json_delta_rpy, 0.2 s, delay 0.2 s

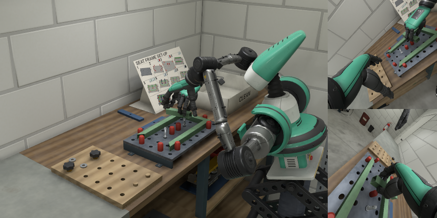R 461 146 144, 17 17 -97, 13 97 19, 20, tips 15 28 124, 25 63 125, 7 64 125, -10 43 56, -22 42 51. L 359 382 270, 0 0 -100, -97 24 0, 96, tips 15 12 123, 21 -106 124, 4 -106 125, -13 -107 122, -28 -104 102. Base. Camera -186 1499 804, 45 -80 -40, -87 -49 1

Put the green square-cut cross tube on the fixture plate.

{"right": {"position": {"x": 0.6, "y": 3.7, "z": -6.2}, "grip": 0.05}}
